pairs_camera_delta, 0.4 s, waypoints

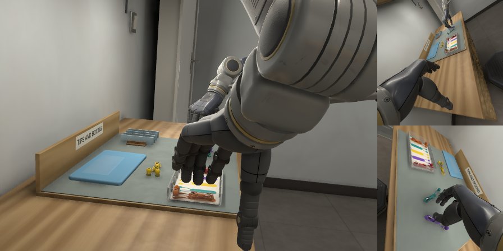R 48 37 1089, -8 98 20, -68 9 -73, 26, tips 14 26 124, 24 67 125, 6 67 125, -10 40 66, -21 39 59. L 40 89 411, -14 91 39, 28 41 -87, 96, tips 15 12 123, 21 -106 124, 4 -106 125, -13 -107 122, -28 -104 102. Base. Camera 313, 8 -98 -21

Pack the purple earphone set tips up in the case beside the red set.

R: position x=+1 y=+6 z=+32 rotation rx=+0.8 ry=-6.1 rz=-1.5 grip=+1 thumb thumb_x=+0 thumb_y=+0 thumb_z=+0 index index_x=+0 index_y=+0 index_z=+0 middle middle_x=+0 middle_y=+0 middle_z=+0 ring ring_x=+0 ring_y=+0 ring_z=+0 little little_x=-1 little_y=+0 little_z=+0 | L: position x=+0 y=+0 z=+0 | base forward=+0 left=+0 turn_left=+0.0
